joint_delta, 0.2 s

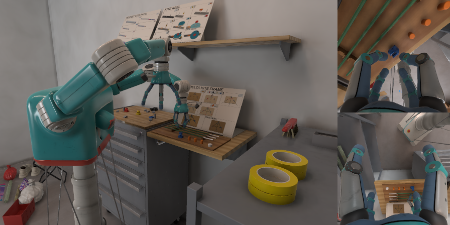R joints 116 55 -77 99 123 -98 -19, 395 -141 269, 0 0 -100, 0 100 0, 126, tips 0 -73 123, 72 0 123, 0 72 123, -72 0 123. L joints 104 47 -97 88 -69 75 14, 499 160 84, 0 0 -100, 74 -67 0, 34, tips 0 24 123, 24 0 123, 0 -24 123, -24 0 123. Torso joints 479. Base. Camera 407 -978 431, 2 97 -24, 100 -2 0

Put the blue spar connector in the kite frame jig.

L495496496503493496505501t500500500i500500500m500501500r499500500
